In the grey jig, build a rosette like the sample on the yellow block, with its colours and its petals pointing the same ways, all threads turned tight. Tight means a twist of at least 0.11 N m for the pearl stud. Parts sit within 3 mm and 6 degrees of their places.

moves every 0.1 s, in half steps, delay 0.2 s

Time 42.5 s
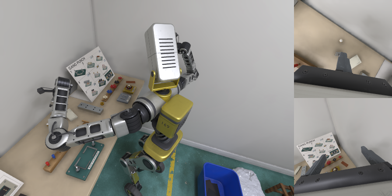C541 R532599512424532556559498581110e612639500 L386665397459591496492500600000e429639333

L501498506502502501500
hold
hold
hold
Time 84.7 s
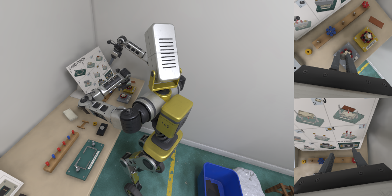C541 R442648526458591503507500600056e529626506 L473673467483591538592501540018e438644392

L510538507
L506526502
L502514501
L498508499
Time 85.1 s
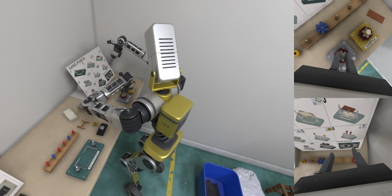C541 R442648526458591503507500600056e529626506 L477682470485591539593500537018e441649394

L498504499
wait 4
L500502500
L500506500
L500510500
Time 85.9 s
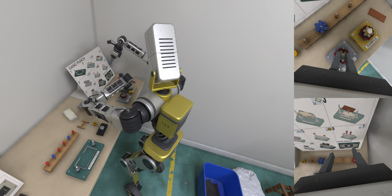C541 R442648526458591503507500600056e529626506 L476683470485591539593500537018e441650394

L500512500
L500508500
hold
L500500500
